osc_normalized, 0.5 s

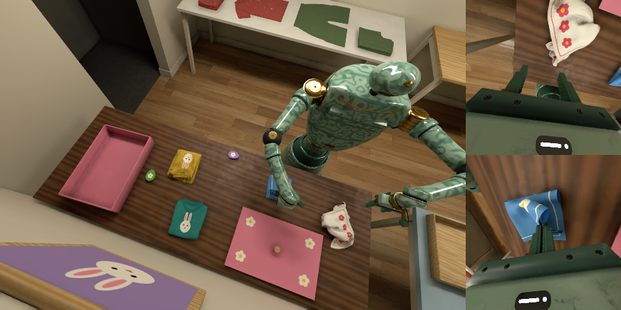R 528 -215 61, -37 1 -93, 93 7 -36, 2. L 498 195 210, -1 0 -100, 1 -100 0, 60. Base. Camera 883 -427 1124, -42 -9 -90, -31 95 5

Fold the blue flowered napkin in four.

[0.037, 0.006, -0.131, -0.001, 0.154, -0.002, 1.00, 0.000, 0.000, 0.000, 0.000, 0.000, 0.000, -0.08, 0.000, 0.000, 0.000]
